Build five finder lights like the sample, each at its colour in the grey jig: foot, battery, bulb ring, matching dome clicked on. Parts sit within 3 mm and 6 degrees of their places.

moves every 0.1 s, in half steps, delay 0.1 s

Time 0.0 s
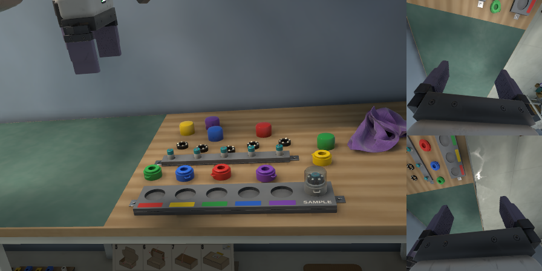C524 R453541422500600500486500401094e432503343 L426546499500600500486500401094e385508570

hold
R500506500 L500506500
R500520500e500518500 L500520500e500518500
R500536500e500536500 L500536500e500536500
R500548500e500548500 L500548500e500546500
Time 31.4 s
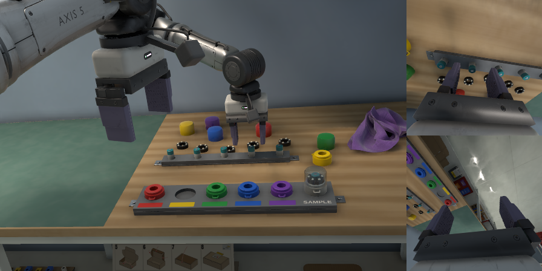C524 R473555388500600500459500409094e431518318 L517613485500600500401500515054e456543533

hold
hold
L500500500
hold
L500504500500500500473
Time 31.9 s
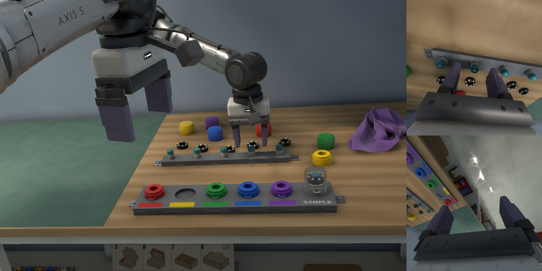C524 R473555388500600500459500409094e431518318 L517614485500600500401500515054e456543533

L498514498
L498524500
L498524500
L500518500
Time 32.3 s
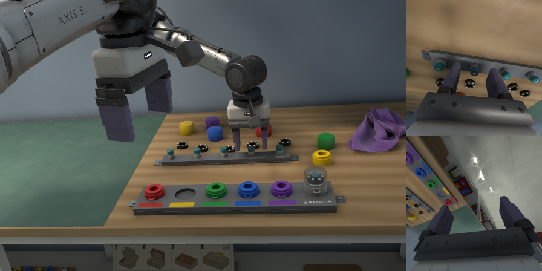C524 R473555388500600500459500409094e431518318 L517617485500600500401500515054e456545532

hold
hold
hold
hold
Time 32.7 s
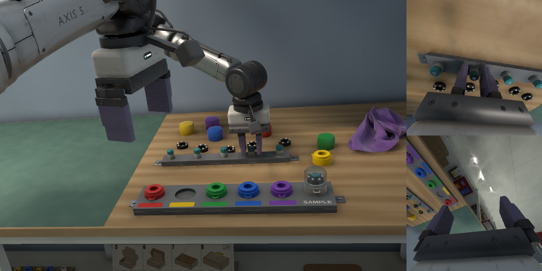C524 R473555388500600500459500409094e431518318 L517619485500600500401500515027e456546531

hold
L500500500500500500485
hold
hold
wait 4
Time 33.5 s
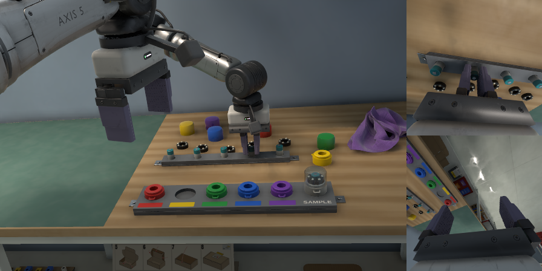C524 R473555388500600500459500409094e431518318 L517619485500600500401500515016e456546531

hold
L500490500
L500472500
L505454486
L510444459
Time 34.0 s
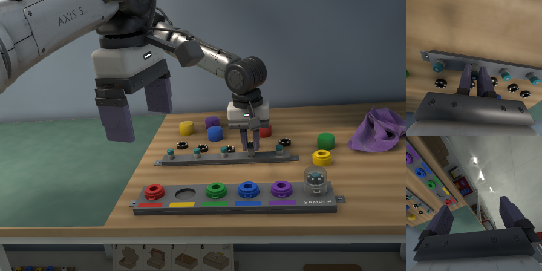C524 R473555388500600500459500409094e431518318 L517616485500600500401500515016e456545532

L516450433
L519464415
L521480409e537520440
L521492407
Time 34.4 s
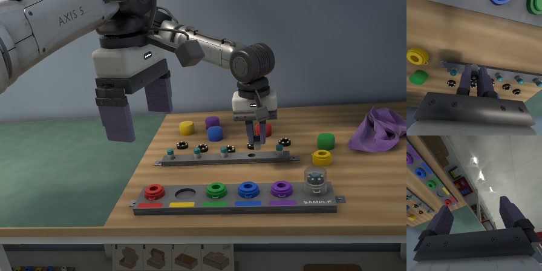C524 R473555388500600500459500409094e431518318 L521606468500600500401500515016e463547523

L521496407
L521500405
L521500409
L519502417
